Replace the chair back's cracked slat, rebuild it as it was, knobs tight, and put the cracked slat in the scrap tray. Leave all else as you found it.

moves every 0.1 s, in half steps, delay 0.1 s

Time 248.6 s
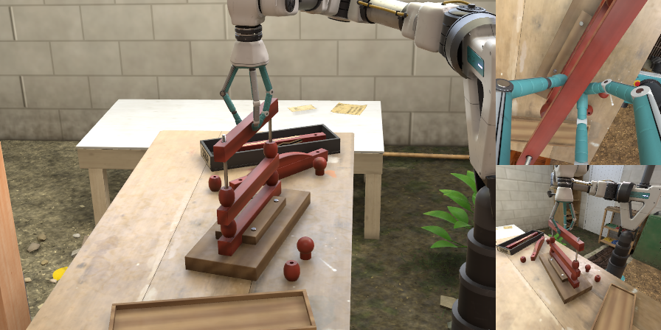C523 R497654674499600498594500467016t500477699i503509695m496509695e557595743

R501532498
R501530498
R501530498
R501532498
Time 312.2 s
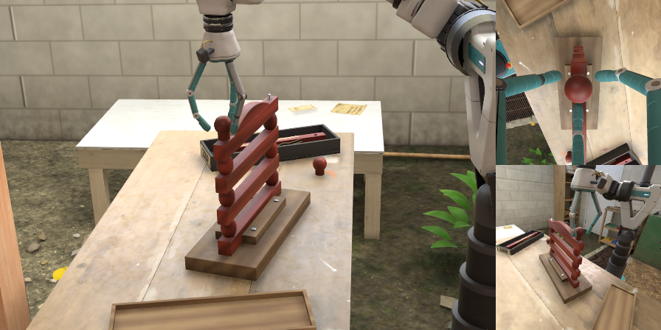C523 R483639641500600500430500571054t500467700i528517699m471516700e541559712

R504496498502370501500e491528508
R501498498500370500500
R503498497501370498500
R503498497501370498500e492526506
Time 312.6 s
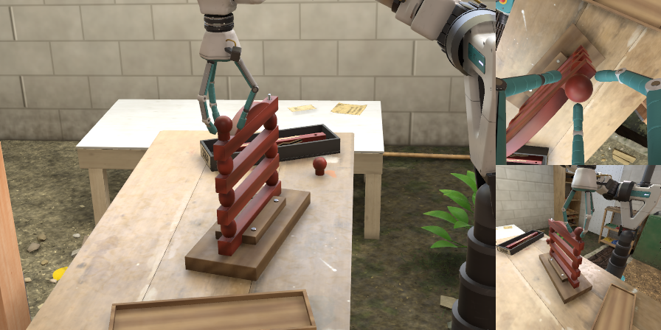C523 R483639641500600500400500500054t500467700i528517699m471516700e540564713

R501498498500368500500
R503496497500368500500
R503498497500370500500e493524505
R501498496500370500500
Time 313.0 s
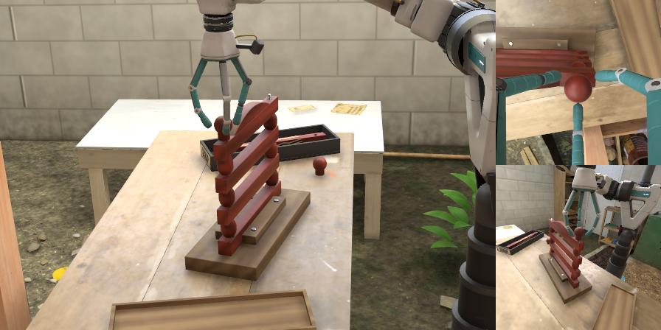C523 R483639641500600500424500435054t500467700i528517699m471516700e538569714

R501498498500370500500
R504498498502370501500e495526506
R503498500502370501500
R501498498502370501500e496516502
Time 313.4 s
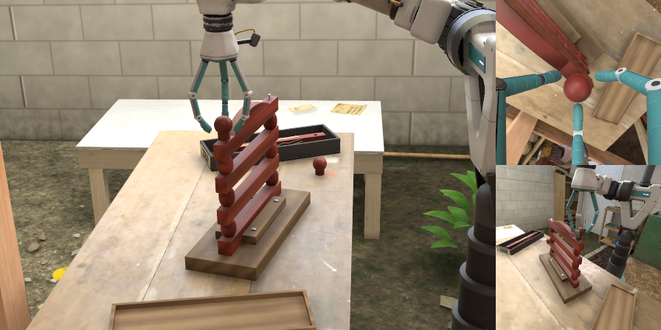C523 R483639641500600500504500400054t500467700i528517699m471516700e537573715

R503496497500370500500
R503498497500370500500
R503498497500368500500e495524503
R501498498500368500500
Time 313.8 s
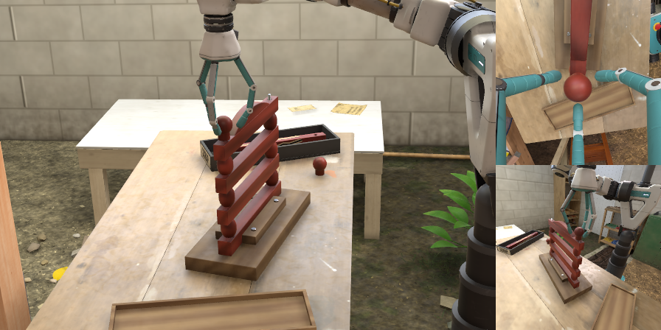C523 R483639641500600500574500433054t500467700i528517699m471516700e536576715

R501498498500370500500e496518502
R503498497502370501500
R503498497502370501500
R503498497500376500500t500503500i498498500m503499500e494516500
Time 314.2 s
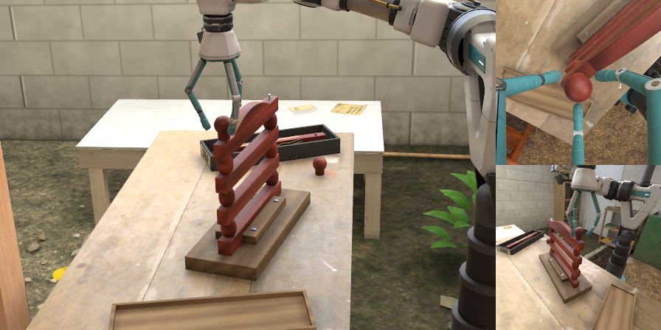C523 R483639641500600500600500507054t500467700i528517699m471516700e535580715

R501498498500412500500t500508500i493496500m508496500
R501498498500454500500t500512500i490494500m511494500
Rt500512500i490494500m511494500
Rt500504499i495497499m506497498
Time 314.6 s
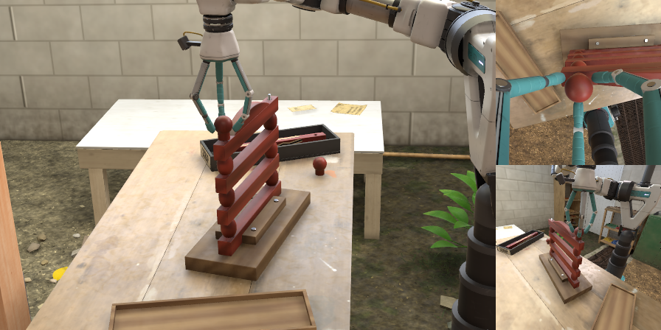C523 R483639641500600500580500560038t500475700i522513700m478513700e534582715

Rt500517494i478487491m522487491
R504498498t500531487i461477480m539477480
Rt500538483i453473473m547473473
R504496498500508500500i453474474m546473474
